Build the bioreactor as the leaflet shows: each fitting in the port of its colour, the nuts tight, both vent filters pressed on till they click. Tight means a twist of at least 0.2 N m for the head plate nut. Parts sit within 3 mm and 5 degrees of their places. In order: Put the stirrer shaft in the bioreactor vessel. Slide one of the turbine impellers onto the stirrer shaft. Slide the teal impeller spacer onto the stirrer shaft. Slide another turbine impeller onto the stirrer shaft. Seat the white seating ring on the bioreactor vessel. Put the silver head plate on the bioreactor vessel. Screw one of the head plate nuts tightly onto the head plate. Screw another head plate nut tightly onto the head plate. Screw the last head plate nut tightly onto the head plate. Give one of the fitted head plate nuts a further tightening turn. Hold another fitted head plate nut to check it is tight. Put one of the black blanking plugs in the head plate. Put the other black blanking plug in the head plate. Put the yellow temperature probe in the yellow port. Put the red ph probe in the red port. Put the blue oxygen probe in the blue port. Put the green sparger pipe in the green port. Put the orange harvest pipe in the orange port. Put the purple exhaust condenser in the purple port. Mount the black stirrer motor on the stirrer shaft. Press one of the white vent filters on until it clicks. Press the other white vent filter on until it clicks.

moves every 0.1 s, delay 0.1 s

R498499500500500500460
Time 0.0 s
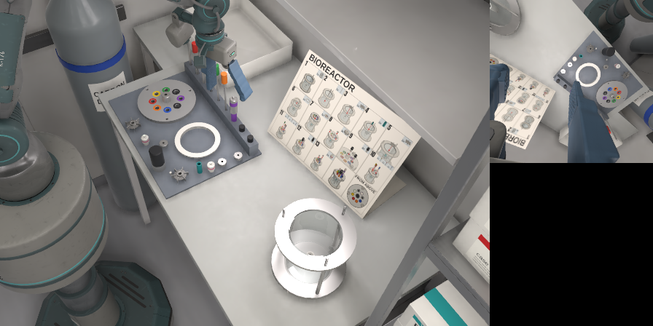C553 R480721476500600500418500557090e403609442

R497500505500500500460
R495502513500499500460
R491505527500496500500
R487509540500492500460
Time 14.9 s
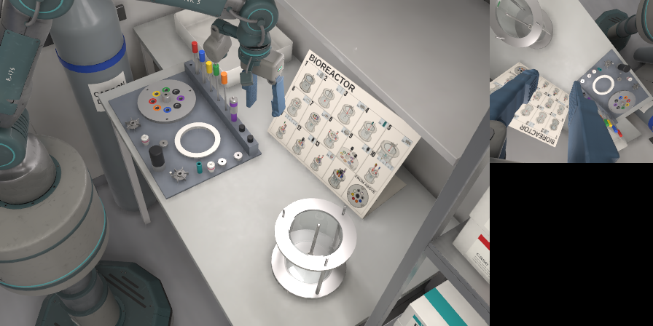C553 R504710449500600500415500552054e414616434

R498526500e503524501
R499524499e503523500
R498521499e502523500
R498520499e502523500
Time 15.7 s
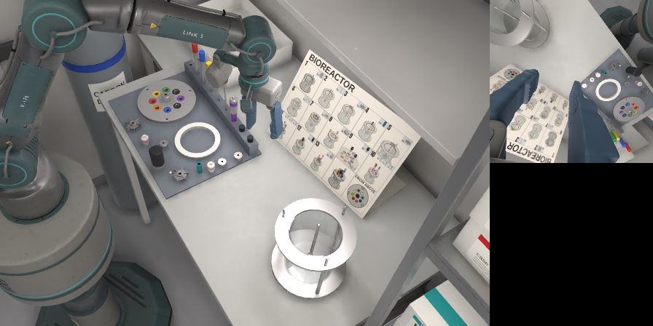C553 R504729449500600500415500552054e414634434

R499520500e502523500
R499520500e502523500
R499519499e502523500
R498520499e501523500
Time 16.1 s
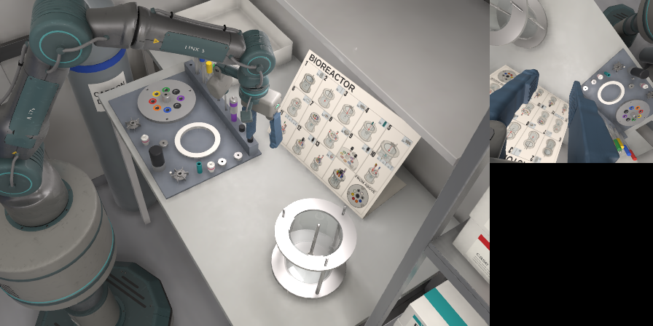C553 R504738449500600500415500552054e415643434

R498521499e501523500
R498519500e501523500
R498515500e500523500
R499508500e500516500
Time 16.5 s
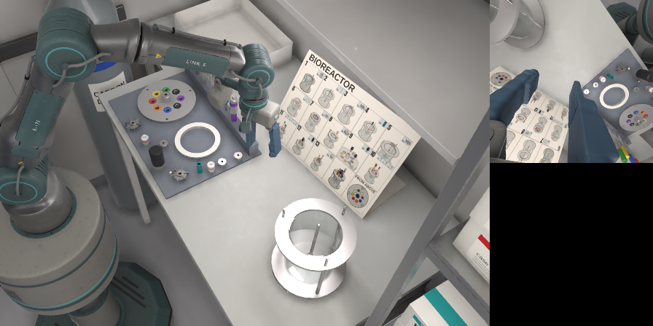C553 R504746449500600500415500552054e414652434

hold
R499498500
hold
hold
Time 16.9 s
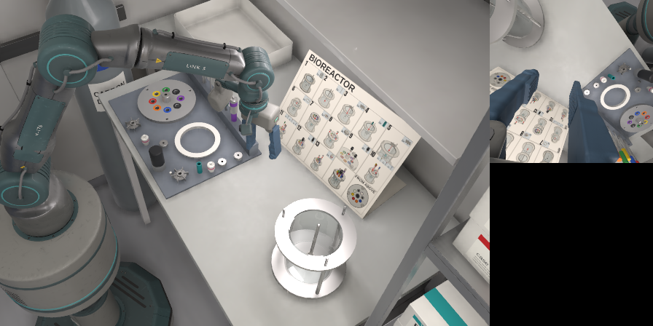C553 R504748449500600500415500552054e414656434

hold
hold
B500493500
B500480500
B501463500
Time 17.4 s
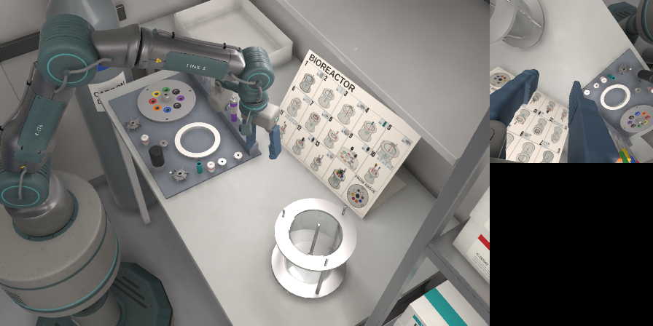C553 R505747449500600500415500552054e415656433

B501450500
B502442500
B502439500
B502441500
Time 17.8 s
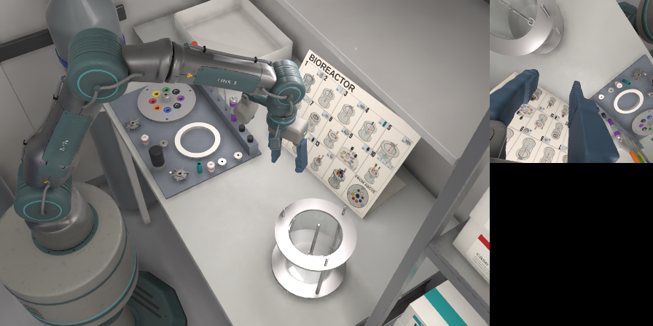C553 R523748437500600500415500552054e430656424

B501448500
B501460500
B500475500
hold
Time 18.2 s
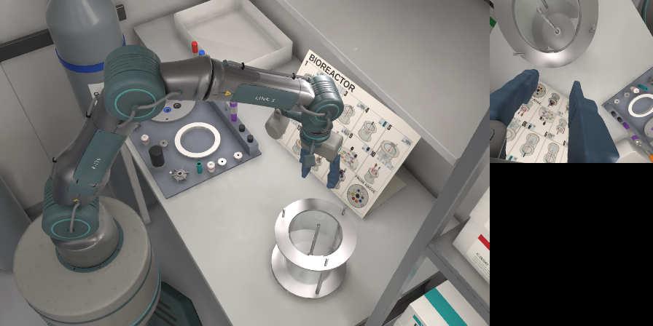C553 R539748427500600500415500552054e447656412

hold
hold
hold
hold
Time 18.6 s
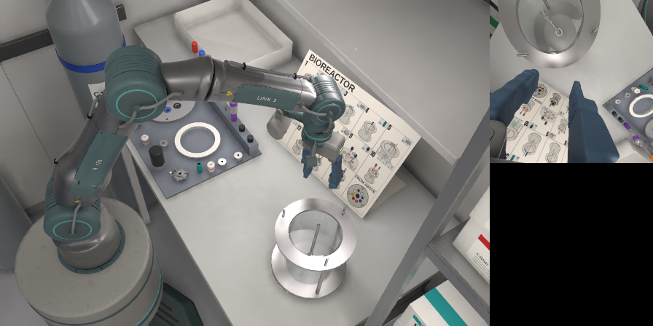C553 R539747427500600500415500552054e449656411

hold
hold
R490502503
R481506508500501500500
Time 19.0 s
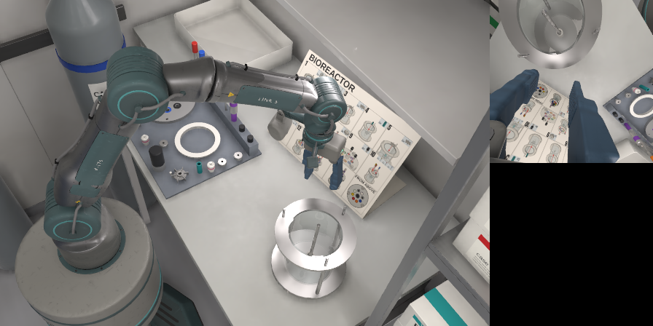C553 R539748426500600500415500552054e449656411

R467512515500505500500
R457516520500509500500
R447519524500512500500
R442520525500513500500
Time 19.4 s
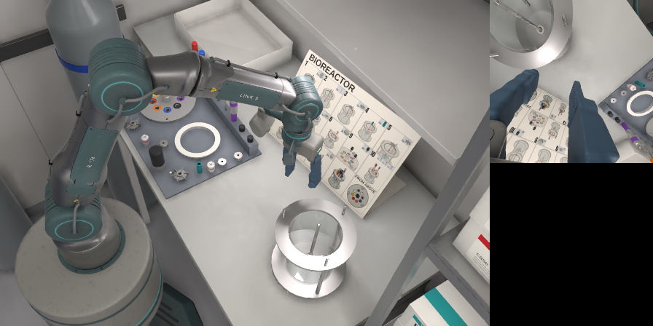C553 R526754433500600500420500559054e442652412

R439519524500514500500
R439517523501514500500
R439518523501515500500
R440521524501515500500
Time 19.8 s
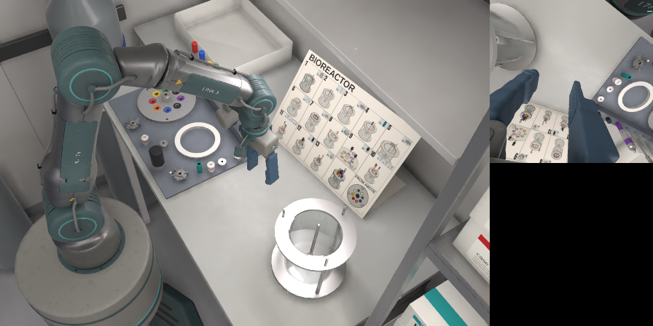C553 R502762443501600500433501574054e429647413

R442525525501514501500
R445529527501514501500
R447532528501514501500
R449533529501515500500
